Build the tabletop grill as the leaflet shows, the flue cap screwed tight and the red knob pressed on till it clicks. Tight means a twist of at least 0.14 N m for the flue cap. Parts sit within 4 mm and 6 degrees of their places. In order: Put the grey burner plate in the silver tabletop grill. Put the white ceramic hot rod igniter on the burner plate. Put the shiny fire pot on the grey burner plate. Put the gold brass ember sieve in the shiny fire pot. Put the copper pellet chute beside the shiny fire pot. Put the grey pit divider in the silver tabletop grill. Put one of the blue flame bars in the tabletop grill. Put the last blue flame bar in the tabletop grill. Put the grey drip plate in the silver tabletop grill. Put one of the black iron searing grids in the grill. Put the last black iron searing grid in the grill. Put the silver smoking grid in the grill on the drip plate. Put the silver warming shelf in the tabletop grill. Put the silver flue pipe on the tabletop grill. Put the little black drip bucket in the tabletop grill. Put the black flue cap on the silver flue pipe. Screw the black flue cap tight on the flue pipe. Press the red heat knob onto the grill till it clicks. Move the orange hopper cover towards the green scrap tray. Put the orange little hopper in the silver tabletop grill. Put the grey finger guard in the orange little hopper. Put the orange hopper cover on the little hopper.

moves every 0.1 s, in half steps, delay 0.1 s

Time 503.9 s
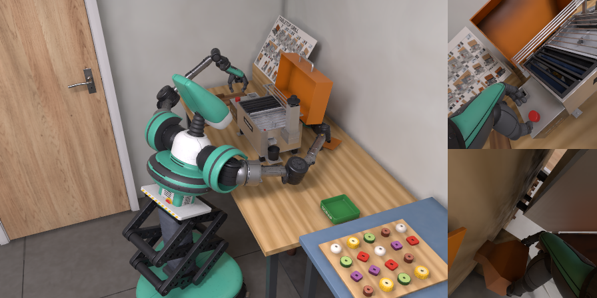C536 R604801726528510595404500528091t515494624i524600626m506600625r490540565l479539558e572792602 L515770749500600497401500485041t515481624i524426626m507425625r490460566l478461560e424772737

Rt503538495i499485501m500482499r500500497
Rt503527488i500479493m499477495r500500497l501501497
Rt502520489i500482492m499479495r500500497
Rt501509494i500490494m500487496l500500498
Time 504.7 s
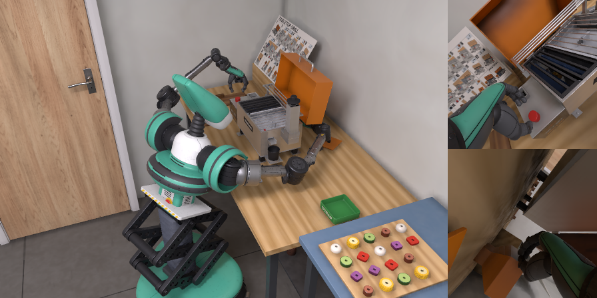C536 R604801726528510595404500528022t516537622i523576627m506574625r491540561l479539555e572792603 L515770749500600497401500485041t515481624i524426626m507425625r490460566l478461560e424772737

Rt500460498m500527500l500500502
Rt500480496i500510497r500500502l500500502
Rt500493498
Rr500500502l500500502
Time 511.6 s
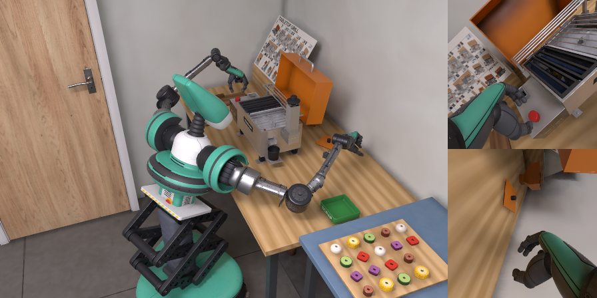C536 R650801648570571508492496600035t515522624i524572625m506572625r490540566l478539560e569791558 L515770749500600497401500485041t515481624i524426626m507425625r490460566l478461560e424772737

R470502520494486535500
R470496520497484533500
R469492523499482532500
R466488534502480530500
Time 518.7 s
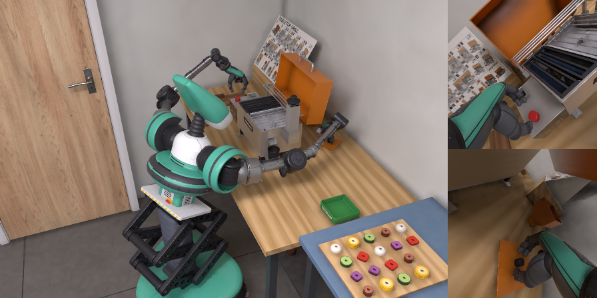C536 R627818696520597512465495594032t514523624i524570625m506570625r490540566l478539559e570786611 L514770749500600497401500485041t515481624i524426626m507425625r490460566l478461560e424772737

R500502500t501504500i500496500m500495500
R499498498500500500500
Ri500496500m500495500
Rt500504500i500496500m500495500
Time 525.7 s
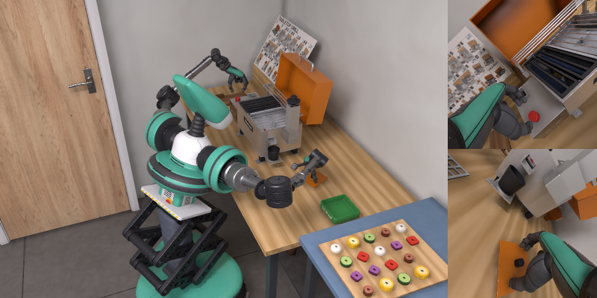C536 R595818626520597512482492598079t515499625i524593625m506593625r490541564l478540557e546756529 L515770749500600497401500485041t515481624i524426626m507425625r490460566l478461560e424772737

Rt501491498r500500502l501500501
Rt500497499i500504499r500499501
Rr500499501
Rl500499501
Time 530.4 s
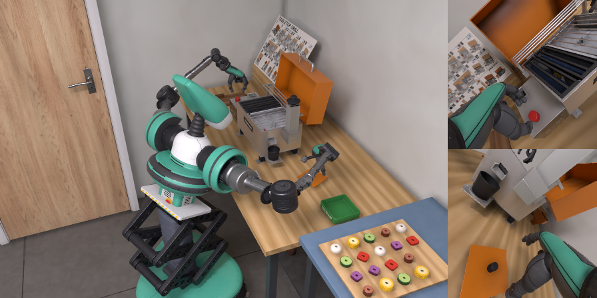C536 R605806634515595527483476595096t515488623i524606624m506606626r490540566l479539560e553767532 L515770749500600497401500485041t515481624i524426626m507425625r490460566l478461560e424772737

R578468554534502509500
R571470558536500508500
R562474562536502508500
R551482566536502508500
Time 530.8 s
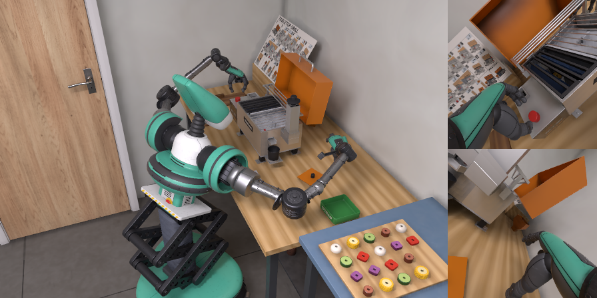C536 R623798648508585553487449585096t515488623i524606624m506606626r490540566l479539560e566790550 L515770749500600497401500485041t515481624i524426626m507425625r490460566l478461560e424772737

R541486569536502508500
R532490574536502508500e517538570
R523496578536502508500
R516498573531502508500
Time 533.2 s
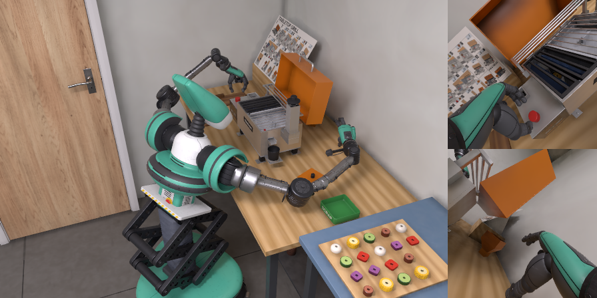C536 R632795676501557582496418557096t515488623i524606624m506606626r490540566l479539560e572794570 L515770749500600497401500485041t515481624i524426626m507425625r490460566l478461560e424772737

R491508573e501526563
R489512578e500528568
R486506577e496520565
R484508572
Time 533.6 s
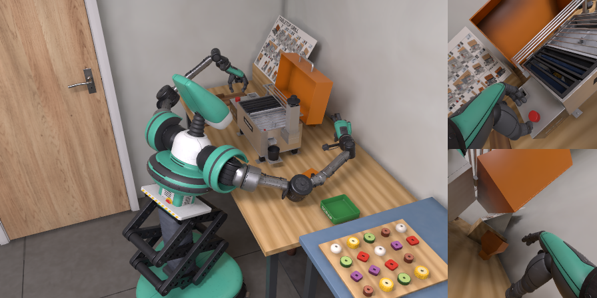C536 R630797690500557582496418557096t515488623i524606624m506606626r490540566l479539560e572798581 L515770749500600497401500485041t515481624i524426626m507425625r490460566l478461560e424772737

R482504568
R481504567
R479502563
R480502551
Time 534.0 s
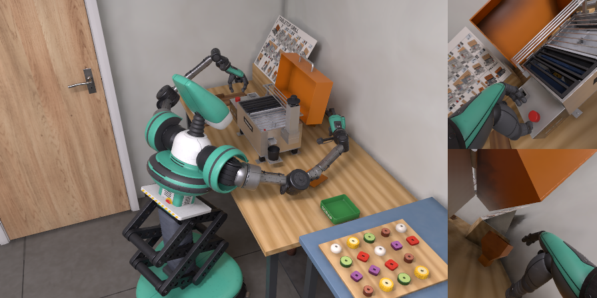C536 R626798707500557582496418557096t515488623i524606624m506606626r490540566l479539560e571799596 L515770749500600497401500485041t515481624i524426626m507425625r490460566l478461560e424772737

R486502537
R494498519
R498498505
hold
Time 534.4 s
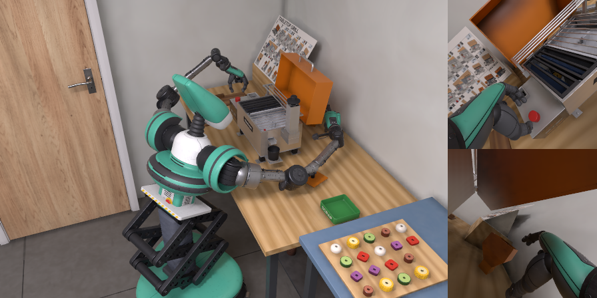C536 R623798713501557582496418557096t515488623i524606624m506606626r490540566l479539560e571799599 L515770749500600497401500485041t515481624i524426626m507425625r490460566l478461560e424772737

hold
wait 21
R497500506
R493500517
R490502528500502500500
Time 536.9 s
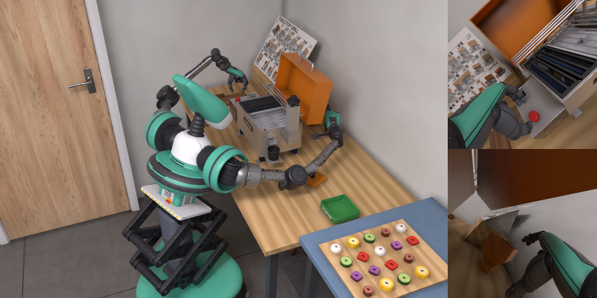C536 R623799714501557582496418557096t515488623i524606624m506606626r490540566l479539560e570799600 L515770749500600497401500485041t515481624i524426626m507425625r490460566l478461560e424772737

R487502536
R485504540500502500500
R486504539
R487502536500502500500
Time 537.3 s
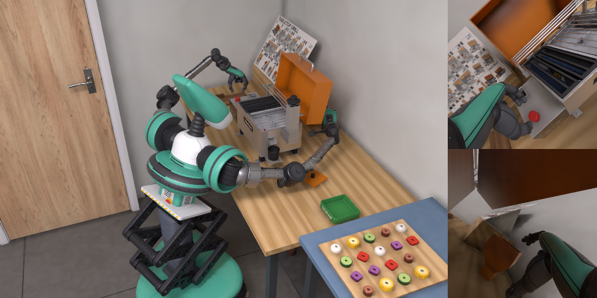C536 R620800723502557582497418557096t515488623i524606624m506606626r490540566l479539560e569799607 L515770749500600497401500485041t515481624i524426626m507425625r490460566l478461560e424772737

R488500533e494492523
R489502531e495492521
R491502525e495494521
R492500520e493496517
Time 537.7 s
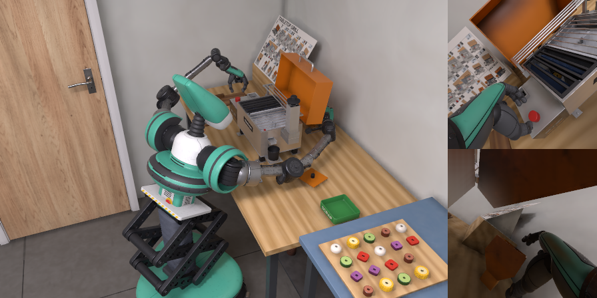C536 R618800728502557582497418557096t515488623i524606624m506606626r490540566l479539560e568798611 L515770749500600497401500485041t515481624i524426626m507425625r490460566l478461560e424772737

R494498514e493496513
Re497498506
hold
hold
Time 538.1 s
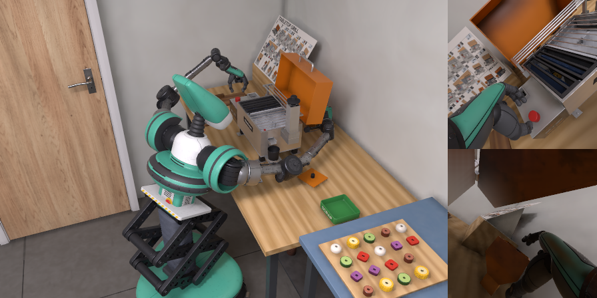C536 R617800731502557582497418557096t515488623i524606624m506606626r490540566l479539560e567797614 L515770749500600497401500485041t515481624i524426626m507425625r490460566l478461560e424772737

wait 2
Ri497496500m498489500
Ri497486503m497483501
Ri499483503m497484501
Ri502483502m498484499
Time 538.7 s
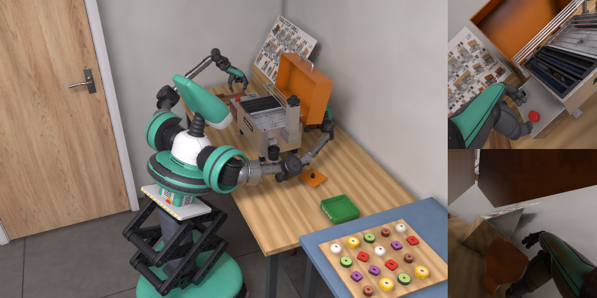C536 R617800731502557582497418557092t515488623i522597626m504593626r490540566l479539560e567797613 L515770749500600497401500485041t515481624i524426626m507425625r490460566l478461560e424772737

Ri502483501m500484498
Ri500483499m500484497
Ri499484499m501487498
Ri499484497m500488498
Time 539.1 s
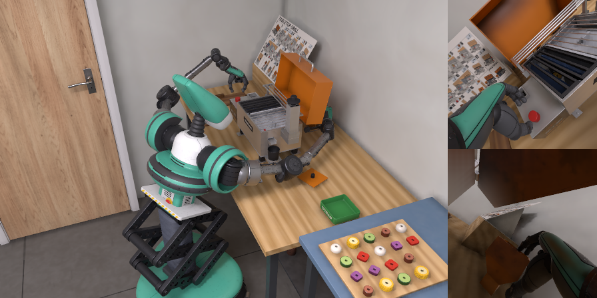C536 R617800731502557582497418557070t515488623i523572627m503572624r490540566l479539560e567797613 L515770749500600497401500485041t515481624i524426626m507425625r490460566l478461560e424772737

Ri499484496m501489498
Ri499485495m500489497
Ri498487495m501489497
Ri499488496m500489497
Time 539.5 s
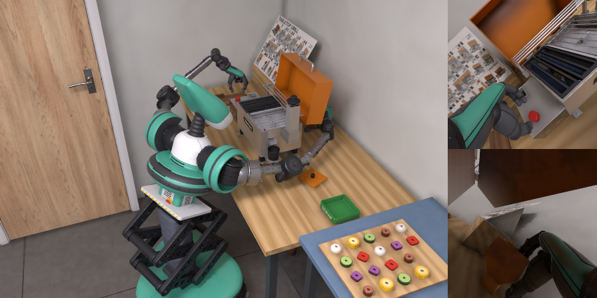C536 R617800731502557582497418557055t515488623i522555622m504560621r490540566l479539560e567797613 L515770749500600497401500485041t515481624i524426626m507425625r490460566l478461560e424772737

Ri499490496m501490497
Rm501490497
Ri499494497m501490496
R501500493i499494498m500490496
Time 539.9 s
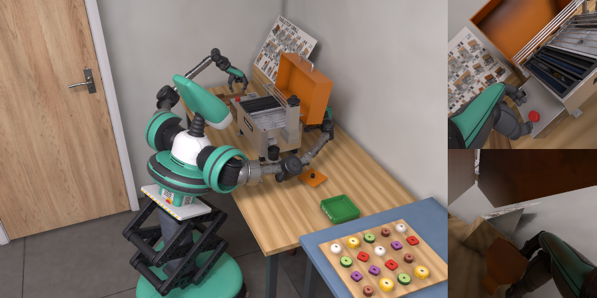C536 R617800731502557582497418557043t515488623i520544618m505548618r490540566l479539560e567797613 L515770749500600497401500485041t515481624i524426626m507425625r490460566l478461560e424772737

R502498487m500490495
R505498484i500500501m500492495
R505498484i500503501m500498497
R504498482m500506501
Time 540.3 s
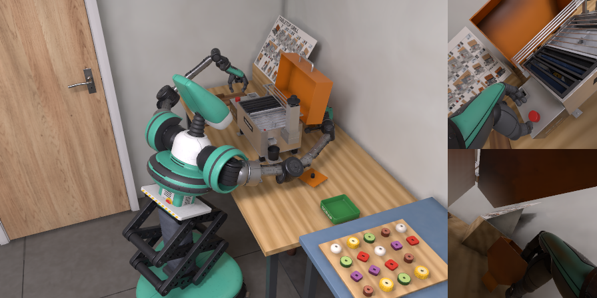C536 R618800728502557582497418557036t515488623i520541617m505537612r490540566l479539560e568798611 L515770749500600497401500485041t515481624i524426626m507425625r490460566l478461560e424772737

R503498485i501502501m499509504
R503498489i501501501m499508505
Rm500503502
hold
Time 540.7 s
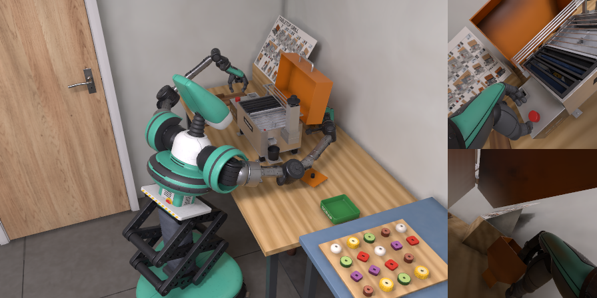C536 R618800726502557582497418557042t515488623i521543618m504546616r490540566l479539560e568799609 L515770749500600497401500485041t515481624i524426626m507425625r490460566l478461560e424772737

Ri500500499
Rm500499500
hold
hold
R497498504
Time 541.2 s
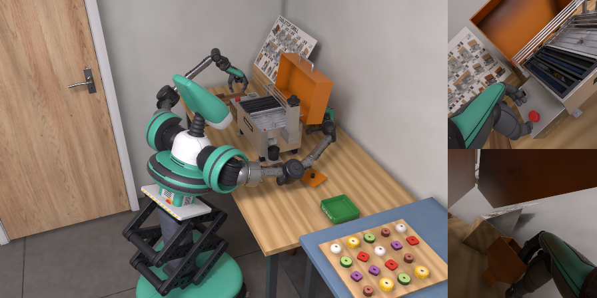C536 R618800726502557582497418557042t515488623i521544618m505545616r490540566l479539560e568799609 L515770749500600497401500485041t515481624i524426626m507425625r490460566l478461560e424772737

R497498506
R494498510
R495498512
R494498514
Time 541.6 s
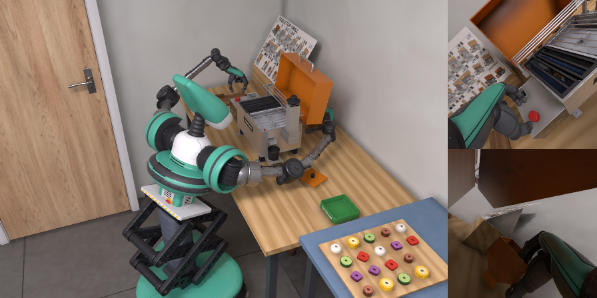C536 R618800727502557582497418557042t515488623i521544618m505545616r490540566l479539560e568798610 L515770749500600497401500485041t515481624i524426626m507425625r490460566l478461560e424772737

R494498514
R494500514
R496500514i499499500
R495498512
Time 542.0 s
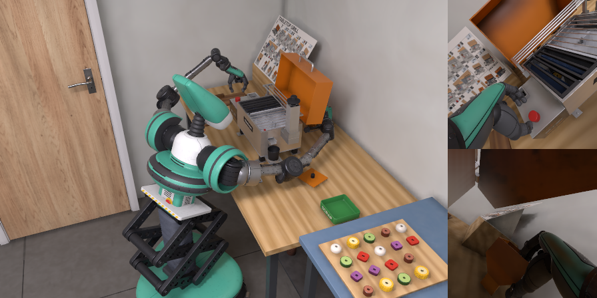C536 R617800731502557582497418557042t515488623i521544618m505545616r490540566l479539560e567798613 L515770749500600497401500485041t515481624i524426626m507425625r490460566l478461560e424772737

R496498509i499498500m500499499
Ri500498500
Ri501500500m500499500
Rm500500501
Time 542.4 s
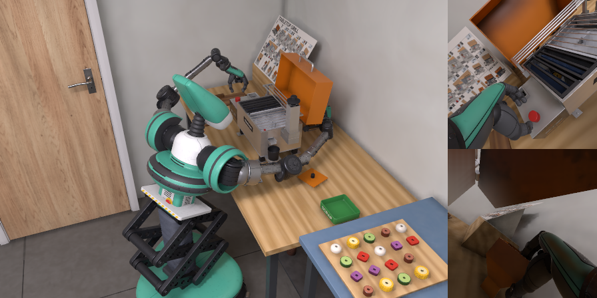C536 R616800733502557582497418557041t515488623i519542618m505544615r490540566l479539560e566797615 L515770749500600497401500485041t515481624i524426626m507425625r490460566l478461560e424772737

Ri501501500
Ri500501500
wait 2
Rt500511502i503531508m501530509
Rt500517502
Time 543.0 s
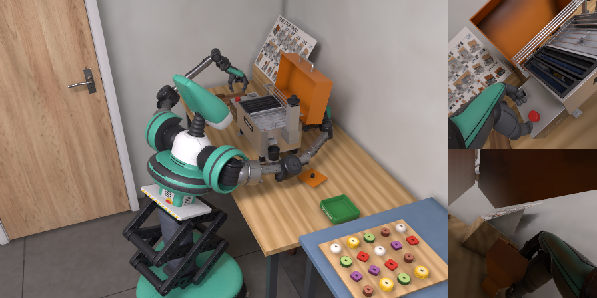C536 R616800732502557582497418557045t515490623i521549620m505550619r490540566l479539560e566797615 L515770749500600497401500485041t515481624i524426626m507425625r490460566l478461560e424772737

Rt500517501i503525505m502525506
Rt500512500
Rt500501500i500495499m500496499
Rt500511501i499488498m500489498r500500498l500501498
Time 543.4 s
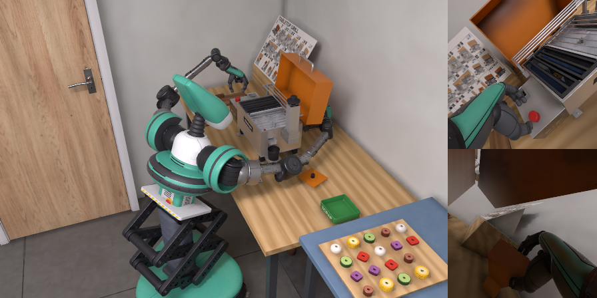C536 R616800732502557582497418557053t515506624i524574625m506574625r490540566l479539560e566797615 L515770749500600497401500485041t515481624i524426626m507425625r490460566l478461560e424772737

Rt501525499i498482496m499483495r500500497l501500497
Rt502537495i498482495m499483494r500500497l501501497
Rt502526496i499489497m500490496r500500497l501501497
Rt499493500i502519503m501517505r500500502l500500502
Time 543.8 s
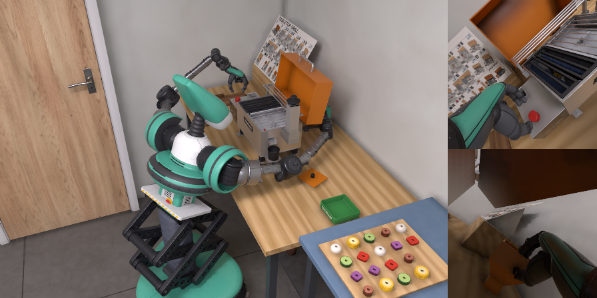C536 R616800732502558582497418558008t516532623i522554621m506557621r490540562l479540556e566797615 L515770749500600497401500485041t515481624i524426626m507425625r490460566l478461560e424772737

Rt499485501i502526504m501522505r500500502l500500502
R499498498502502499500t499483501i502524503m500522504r500501503
Rt500494501i500506501m500507501r500500502l500500502
R500500500500500500500t500500501i500497500m500498500
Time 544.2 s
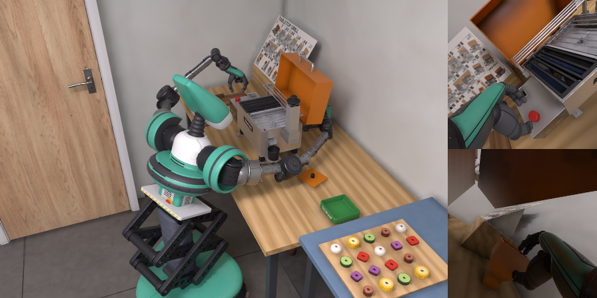C536 R616800732503557582497418557048t515517624i524580626m506579626r490541565l479539558e566798614 L515770749500600497401500485041t515481624i524426626m507425625r490460566l478461560e424772737

R499500498t500503500i500495500
R496500497499500503500
R493502495
R492504493498500505500
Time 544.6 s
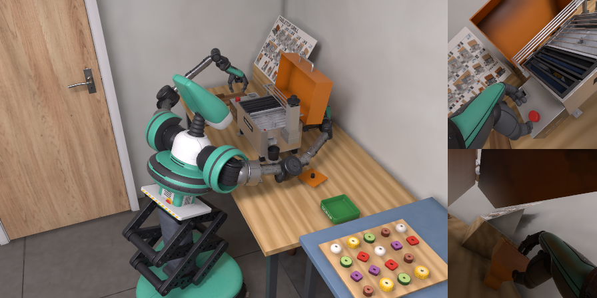C536 R615800732502557582498418557040t515520624i524575626m506575626r490540566l479539560e567798613 L515770749500600497401500485041t515481624i524426626m507425625r490460566l478461560e424772737

R489506492497498506500
R488506490497498506500
R488506490498500505500m500499500
R487504493499500507500
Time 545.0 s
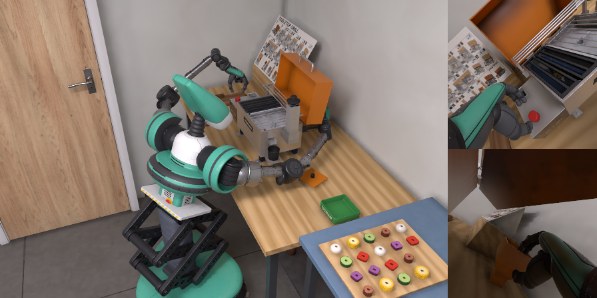C536 R613801730499559581501419559040t515520624i524575626m506575626r490540566l479539560e567799610 L515770749500600497401500485041t515481624i524426626m507425625r490460566l478461560e424772737

R490504494498500505500m500499499
R493502495498500505500
R495502496
hold
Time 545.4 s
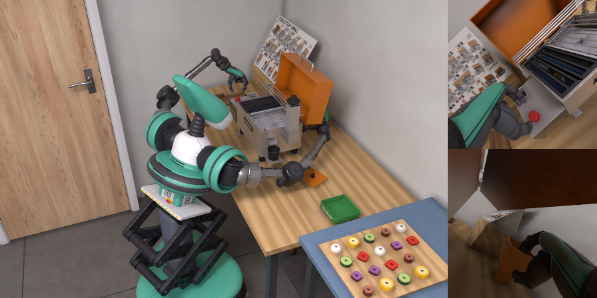C536 R611802729497560580505420560040t515520624i524575626m506574625r490540566l479539560e568801607 L515770749500600497401500485041t515481624i524426626m507425625r490460566l478461560e424772737

hold
R499498498
Re504492498
hold
hold
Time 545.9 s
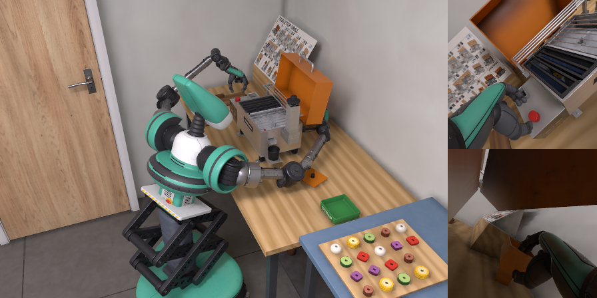C536 R611802729497560580504420560040t515520624i524575626m506574625r490540566l479539560e568800606 L515770749500600497401500485041t515481624i524426626m507425625r490460566l478461560e424772737

hold
hold
hold
R499500503
R500502504
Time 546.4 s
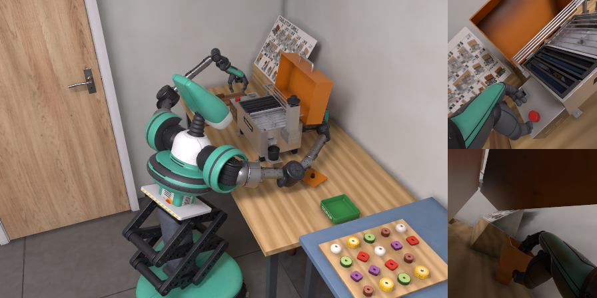C536 R611802729497560580505420560040t515520624i524575626m506574625r490540566l479539560e568800606 L515770749500600497401500485041t515481624i524426626m507425625r490460566l478461560e424772737

R500504504
R500504504
R499504503
R499506503
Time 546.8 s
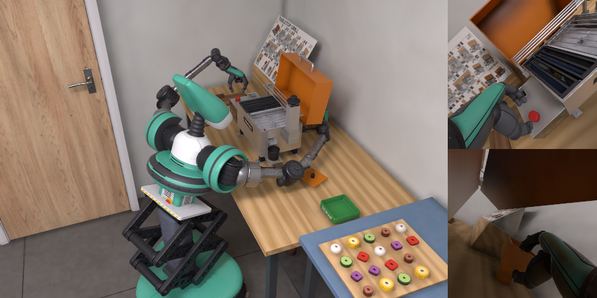C536 R611803730497560580504420560040t515520624i524575626m506574625r490540566l479539560e568800608 L515770749500600497401500485041t515481624i524426626m507425625r490460566l478461560e424772737

R499506503
R499506503m500500501
hold
hold
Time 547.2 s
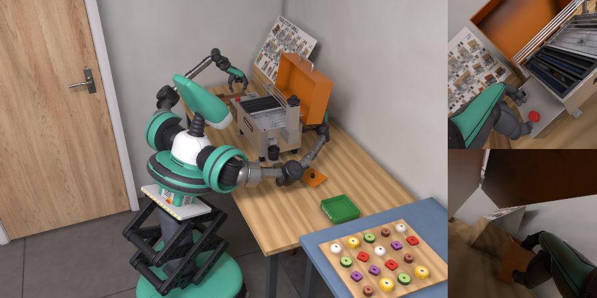C536 R611804731497560580505420560040t515520624i524575626m506575625r490540566l479539560e567801609 L515770749500600497401500485041t515481624i524426626m507425625r490460566l478461560e424772737

hold
Ri500499500
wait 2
Rt500504500i500494500m500494500
hold
Rt500504500i499500500m500494500
Rt500504500i500503500m500494500
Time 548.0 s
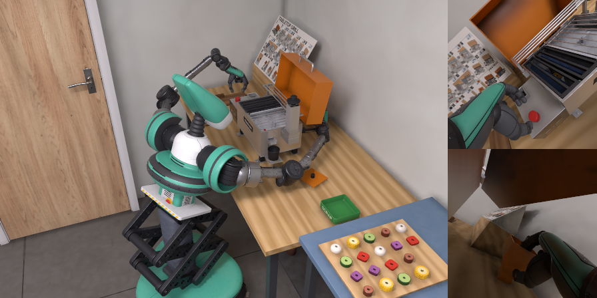C536 R611805731497560580505420560032t515523624i524570626m506569626r490540566l479539560e567801609 L515770749500600497401500485041t515481624i524426626m507425625r490460566l478461560e424772737

Rt500504500m500494500
Rt500504500m500494500
Rt500504500m500494499
Rt500504500m500494499
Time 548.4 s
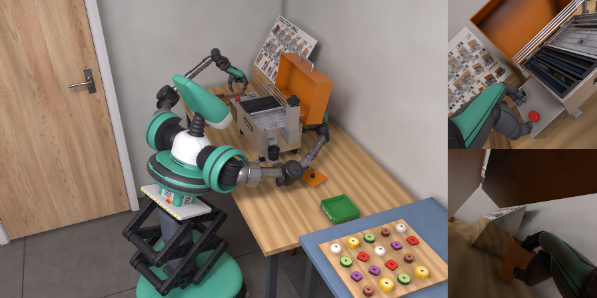C536 R611805731497560580505420560026t515527624i524573626m506563626r490540566l479539560e567801609 L515770749500600497401500485041t515481624i524426626m507425625r490460566l478461560e424772737

Rt500504500m500494500
Rt500504500m500495500
Rt500504500m500495500
Rt500504500m500494500
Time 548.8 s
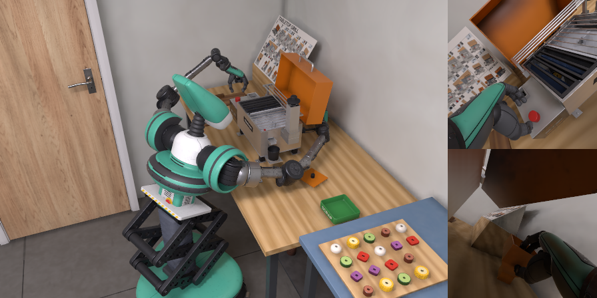C536 R611805731497560580505420560018t515532624i524573626m506556626r490540566l479539560e567801609 L515770749500600497401500485041t515481624i524426626m507425625r490460566l478461560e424772737

Rt500504500m500495500
Rt500501500i500498500m500499499
Rt501508497i499494499m499496497r500500499l500500499
Rt502517494i499490498m499492495r500500497l500500497
